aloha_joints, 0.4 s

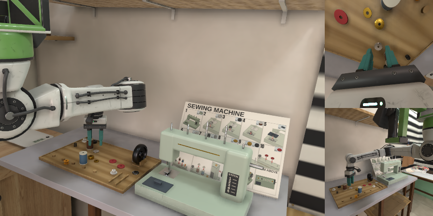R joints 7 87 -102 94 86 -78 41, 818 310 58, 0 0 -100, -73 69 0, 37. Torso joints 420. Base. Camera 126 -556 540, 78 57 -27, 60 -79 6
[0.120, 1.510, -1.777, 1.633, 1.495, -1.367, 0.715, 0.39, 0.420, 0.000, 0.000, 0.000]

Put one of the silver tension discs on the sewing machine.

[0.109, 1.452, -1.808, 1.592, 1.444, -1.335, 0.700, 0.39, 0.420, 0.000, 0.000, 0.000]
